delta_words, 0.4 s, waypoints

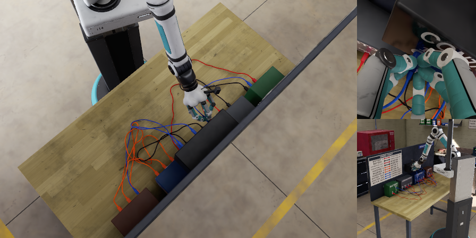R 151 1080 359, 44 71 -55, -88 22 -43, 10, tips 0 -12 144, 14 -4 145, 6 9 143, -7 16 146, -16 -10 146. Base. Camera 1351, 4 95 31, 100 -4 0

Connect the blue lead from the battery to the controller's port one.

R left 18 up 20 away 19 open 30t500484502i513496501m510514503r491507500l488500500
